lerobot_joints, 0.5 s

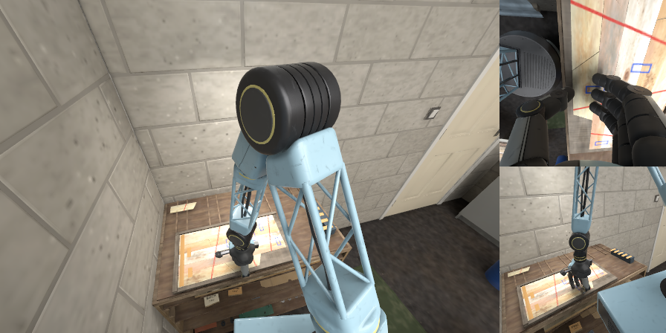R joints -29 27 3 143 -31 6 52, 413 211 62, 9 2 -100, 98 18 9, 29, tips 0 -27 176, 30 25 178, 0 26 178, -30 25 178. Torso joints 571. Base. Camera 27 199 885, 79 -4 -61, -5 -100 0
{"j1.pos": -29.2, "j2.pos": 27.2, "j3.pos": 3.1, "j4.pos": 143.0, "j5.pos": -31.3, "j6.pos": 5.9, "j7.pos": 52.4, "grip.pos": 19, "thumb_x.pos": 0.0, "thumb_y.pos": -27.1, "thumb_z.pos": 175.9, "index_x.pos": 30.3, "index_y.pos": 24.9, "index_z.pos": 178.1, "middle_x.pos": 0.0, "middle_y.pos": 25.6, "middle_z.pos": 177.8, "ring_x.pos": -30.3, "ring_y.pos": 24.9, "ring_z.pos": 177.9, "t1.pos": 570.6, "forward.pos": 0.0, "left.pos": 0.0, "turn_left.pos": 0.0}

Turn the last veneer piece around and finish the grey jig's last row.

{"j1.pos": -29.3, "j2.pos": 26.1, "j3.pos": 4.2, "j4.pos": 143.2, "j5.pos": -30.6, "j6.pos": 7.1, "j7.pos": 52.6, "grip.pos": 20, "thumb_x.pos": 0.0, "thumb_y.pos": -27.1, "thumb_z.pos": 175.7, "index_x.pos": 30.3, "index_y.pos": 25.1, "index_z.pos": 177.8, "middle_x.pos": 0.0, "middle_y.pos": 25.2, "middle_z.pos": 177.7, "ring_x.pos": -30.3, "ring_y.pos": 24.8, "ring_z.pos": 178.0, "t1.pos": 570.6, "forward.pos": 0.0, "left.pos": 0.0, "turn_left.pos": 0.0}
